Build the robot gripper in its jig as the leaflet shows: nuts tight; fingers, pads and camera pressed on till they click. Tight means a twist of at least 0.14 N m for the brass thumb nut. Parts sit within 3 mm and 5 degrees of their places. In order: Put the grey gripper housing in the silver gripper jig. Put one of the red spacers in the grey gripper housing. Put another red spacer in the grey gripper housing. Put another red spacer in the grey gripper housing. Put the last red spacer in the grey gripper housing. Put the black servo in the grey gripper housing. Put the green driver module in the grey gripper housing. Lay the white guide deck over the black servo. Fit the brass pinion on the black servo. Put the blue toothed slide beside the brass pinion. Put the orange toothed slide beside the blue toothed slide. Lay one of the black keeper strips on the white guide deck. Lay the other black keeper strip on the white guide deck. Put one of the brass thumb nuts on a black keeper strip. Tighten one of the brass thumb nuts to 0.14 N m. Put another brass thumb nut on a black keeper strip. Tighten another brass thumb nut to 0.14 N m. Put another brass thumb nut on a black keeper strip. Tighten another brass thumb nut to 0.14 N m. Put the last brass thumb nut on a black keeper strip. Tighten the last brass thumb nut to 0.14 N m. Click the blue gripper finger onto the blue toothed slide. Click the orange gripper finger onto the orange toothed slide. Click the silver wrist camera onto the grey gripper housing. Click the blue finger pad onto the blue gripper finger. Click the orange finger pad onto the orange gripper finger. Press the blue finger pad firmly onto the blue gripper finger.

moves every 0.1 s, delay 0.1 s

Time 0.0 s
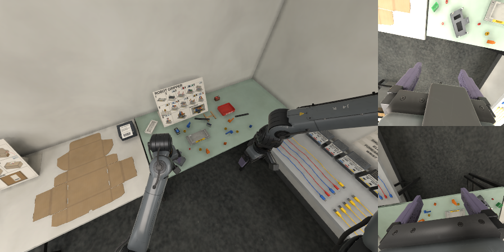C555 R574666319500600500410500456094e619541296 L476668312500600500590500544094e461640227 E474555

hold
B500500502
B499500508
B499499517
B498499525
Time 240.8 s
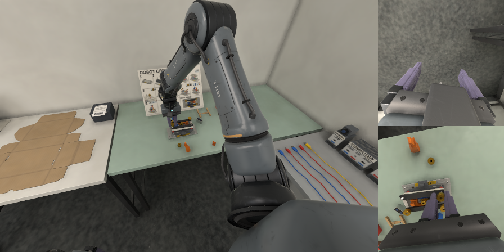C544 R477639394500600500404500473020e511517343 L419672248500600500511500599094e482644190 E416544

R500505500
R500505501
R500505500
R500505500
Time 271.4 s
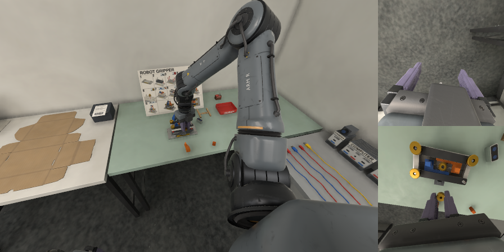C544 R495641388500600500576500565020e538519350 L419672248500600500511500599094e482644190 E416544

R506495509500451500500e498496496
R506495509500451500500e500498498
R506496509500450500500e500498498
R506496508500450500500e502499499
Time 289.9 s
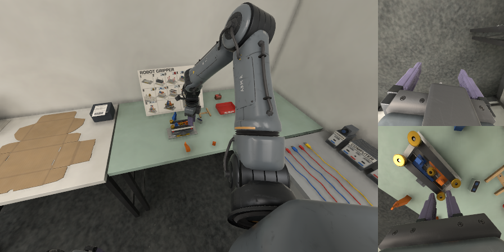C544 R504642401500600501526499597027e534520350 L419672248500600500511500599094e481644190 E416544

R500500500500447500500
R500500500500447500500
R500500501500446500500e477497493
R500500501500446500500
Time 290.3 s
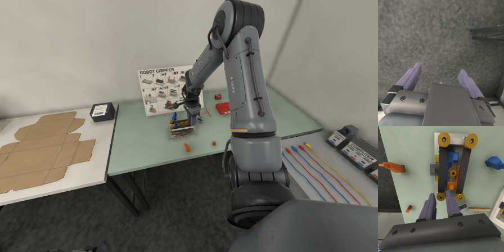C544 R504642401500600501446499584027e526517347 L419672248500600500511500599094e481644190 E416544

R500499500500447500500
R500500500499449500500
R500501500499455500500
R500501500500461500500
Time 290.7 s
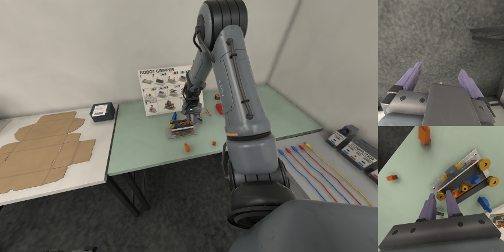C544 R504642401500600500402500518027e516517345 L419671248500600500511500599094e481644190 E416544

R500501500500469500500e475504494
R500500500500484500500
hold
R500500500500500500500
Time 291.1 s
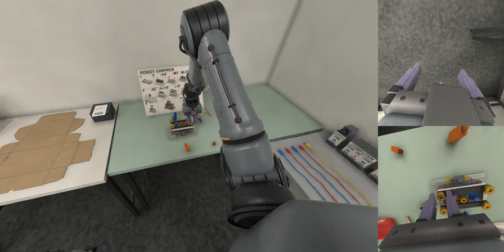C544 R503643401500600500404500473027e508519343 L419671248500600500511500599094e481644190 E416544

hold
R500500500500500500473
R500500500
hold
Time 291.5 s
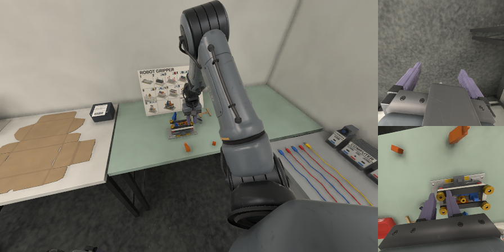C544 R503642401500600500404500473027e508519343 L419672248500600500511500599094e481644190 E416544

hold
hold
hold
R500500500500509500500
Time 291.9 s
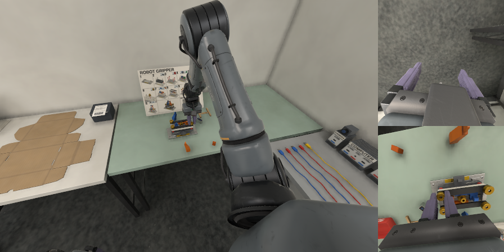C544 R504643401500600500404500473020e508519343 L419672248500600500511500599094e481644190 E416544

R500500500500530500500
R500500500500547500500
R500500500500553500500
R500500500500553501500e528498507
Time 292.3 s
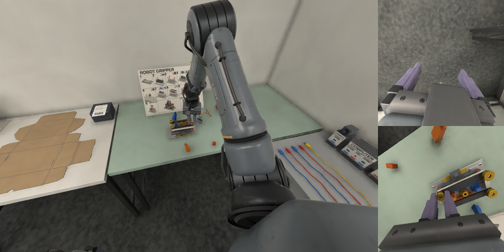C544 R504643401500600500401500514020e513518344 L419672248500600500511500599094e482644190 E416544

R500500500500553501500
R500500500500554500500e527502508
R500500500500554500500
R500500500500553501500
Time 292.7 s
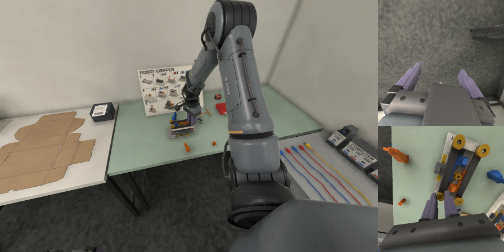C544 R504642401500600500444500583020e524517347 L419671248500600500511500599094e481644190 E416544

R500500500500553501500
R500500500500554500500
R500500500500554500500
R500500500500554500500
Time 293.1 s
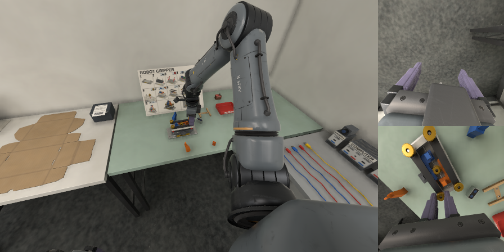C544 R504643401500600500524500597020e534520350 L419672248500600500511500599094e482644190 E416544

R500500500500553500500
R500501500500553500500
R500501500500554500500
R500501500500554500500e513510505
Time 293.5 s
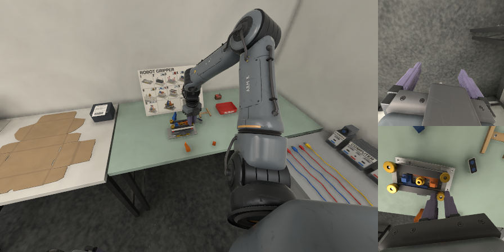C544 R504643400500600500588500548020e542524353 L419671248500600500511500599094e482644190 E416544

R500501500500553500500
R500501500500554500500
R500501500500554500500
R500501500500553500500
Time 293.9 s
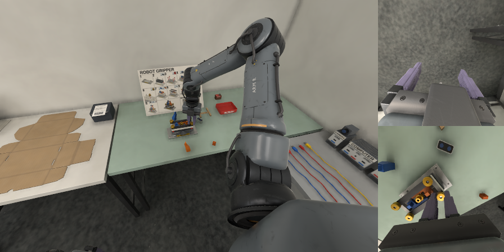C544 R504642400500600500594500467020e549529356 L419671248500600500511500599094e481644190 E416544

R500501500500553500500
R500501500500554500500
R500501500500554500500
R500501500500554501500
